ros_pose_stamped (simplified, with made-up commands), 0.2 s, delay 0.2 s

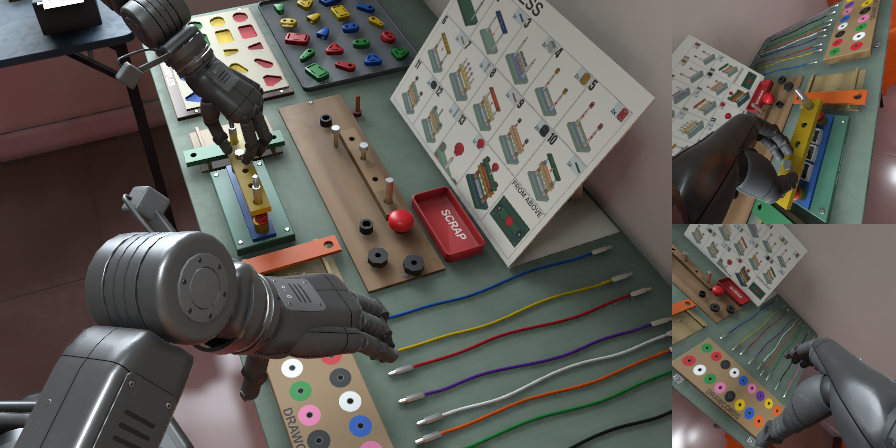R 438 -256 246, 0 0 -100, 97 25 0, 96, tips 15 -12 123, 21 106 124, 4 106 125, -13 107 122, -28 104 102. L 442 208 96, 1 0 -100, -77 64 -1, 22, tips 15 -29 124, 24 -65 125, 6 -66 125, -10 -42 59, -22 -41 52. Camera 377 -574 784, 18 64 -74, 96 -28 -1
right_pose: {position: {x: 0.4383, y: -0.2556, z: 0.2460}, orientation: {x: 0.614, y: 0.790, z: -0.001, w: 0.001}}
right_gripper: {position: 0.0960}
right_thumb: {thumb_x: 0.0150, thumb_y: -0.0120, thumb_z: 0.1231}
right_index: {index_x: 0.0211, index_y: 0.1056, index_z: 0.1242}
right_middle: {middle_x: 0.0039, middle_y: 0.1063, middle_z: 0.1253}
right_ring: {ring_x: -0.0125, ring_y: 0.1067, ring_z: 0.1216}
right_little: {little_x: -0.0282, little_y: 0.1044, little_z: 0.1022}
left_pose: {position: {x: 0.4424, y: 0.2085, z: 0.0963}, orientation: {x: -0.423, y: 0.906, z: -0.004, w: 0.006}}
left_gripper: {position: 0.0216}
left_thumb: {thumb_x: 0.0149, thumb_y: -0.0289, thumb_z: 0.1241}
left_index: {index_x: 0.0240, index_y: -0.0649, index_z: 0.1248}
left_middle: {middle_x: 0.0057, middle_y: -0.0661, middle_z: 0.1249}
left_ring: {ring_x: -0.0099, ring_y: -0.0420, ring_z: 0.0587}
left_little: {little_x: -0.0216, little_y: -0.0407, little_z: 0.0525}

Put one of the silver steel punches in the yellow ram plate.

right_pose: {position: {x: 0.4384, y: -0.2555, z: 0.2461}, orientation: {x: 0.614, y: 0.790, z: -0.001, w: 0.001}}
left_pose: {position: {x: 0.4424, y: 0.2082, z: 0.1071}, orientation: {x: -0.423, y: 0.906, z: -0.005, w: 0.006}}
left_gripper: {position: 0.0280}
left_thumb: {thumb_x: 0.0148, thumb_y: -0.0250, thumb_z: 0.1241}
left_index: {index_x: 0.0240, index_y: -0.0660, index_z: 0.1252}
left_middle: {middle_x: 0.0057, middle_y: -0.0667, middle_z: 0.1255}
left_ring: {ring_x: -0.0099, ring_y: -0.0412, ring_z: 0.0643}
left_little: {little_x: -0.0204, little_y: -0.0389, little_z: 0.0589}
